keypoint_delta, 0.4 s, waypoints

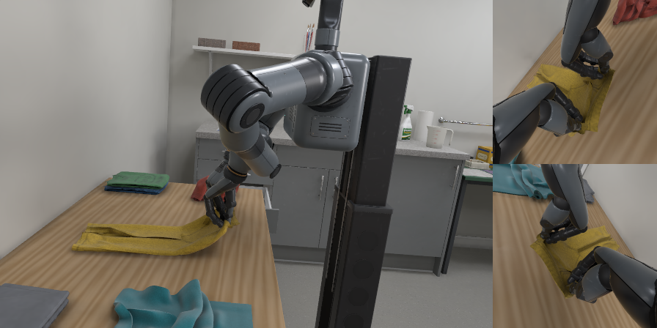R -34 392 1113, 19 97 14, -82 24 -52, 0, tips 14 41 123, 24 52 124, 6 56 125, -13 48 121. L -26 397 998, 22 97 -8, 89 -23 -39, 0, tips 14 -39 124, 24 -50 125, 6 -52 125, -13 -47 121. Base. Camera 1277, 2 22 97, 100 -9 0

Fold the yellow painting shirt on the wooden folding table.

R483469502494503496494501496t509538477i498478487m500486493r500501500 L479474494492503502492501502t509457475i498526486m500513493r500500500 B500500500
